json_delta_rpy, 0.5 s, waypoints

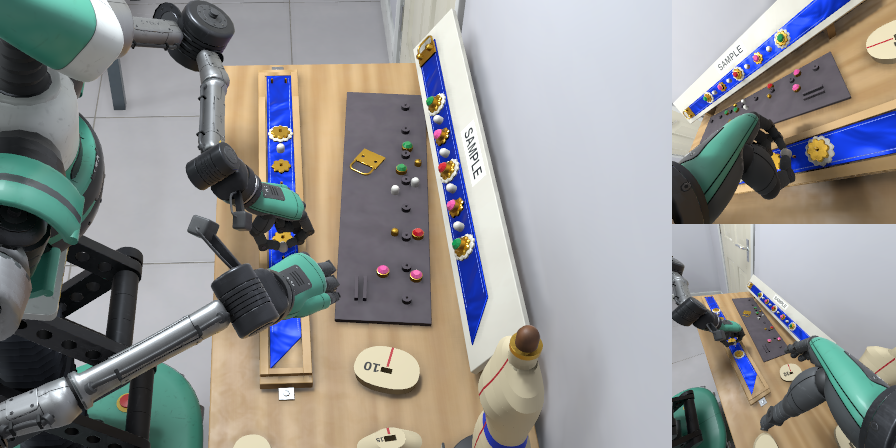R 391 -241 277, -21 37 -91, 80 60 6, 96, tips 15 -12 123, 21 106 124, 4 106 125, -13 107 122, -28 104 102. L 402 65 43, 0 0 -100, -97 -26 0, 3, tips 18 -33 107, 19 -58 109, 7 -45 63, -10 -43 56, -22 -41 51. Base. Camera 394 -1116 1305, 6 70 -71, 100 -6 2

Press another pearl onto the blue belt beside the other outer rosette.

{"right": {"position": {"x": -0.1, "y": 0.1, "z": 0.0}, "thumb": {"thumb_x": 0.0, "thumb_y": 0.1, "thumb_z": 0.0}}, "left": {"position": {"x": 0.5, "y": 0.5, "z": -22.5}, "grip": 0.00, "thumb": {"thumb_x": 0.3, "thumb_y": -6.6, "thumb_z": -3.5}, "index": {"index_x": 0.9, "index_y": 8.9, "index_z": -4.8}, "middle": {"middle_x": 0.0, "middle_y": 0.7, "middle_z": -0.4}, "ring": {"ring_x": -0.1, "ring_y": -0.3, "ring_z": -0.2}, "little": {"little_x": 0.7, "little_y": 0.9, "little_z": 0.9}}, "base": {"forward": 0.2, "left": -0.1, "turn_left": 0.0}}
